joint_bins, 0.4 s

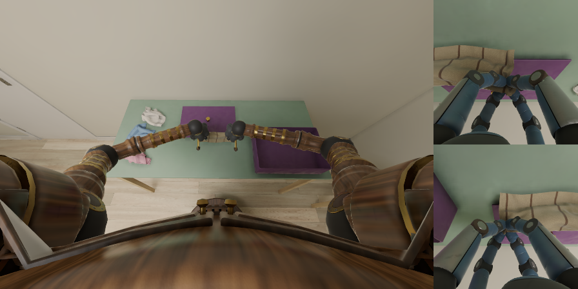R joints 48 55 -115 105 23 -71 31, 649 -118 908, 44 -1 -90, 64 71 31, 5, tips 0 -11 180, 12 -1 179, -1 13 180, -13 0 180. L joints 49 50 -111 104 21 -74 25, 654 114 907, 44 1 -90, -64 71 -31, 6, tips 0 13 175, 13 1 173, 0 -12 173, -13 1 173. Torso joints 561. Base. Head 0 62. Camera 102 0 1786, 46 0 -89, 0 -100 0

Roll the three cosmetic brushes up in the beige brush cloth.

114 135 144 109 179 123 107 0 128 128 128 128 128 128 128 128 128 128 128 128 112 133 149 107 178 118 106 1 128 128 128 128 128 128 128 128 128 128 128 128 128 128 128 128 128 128
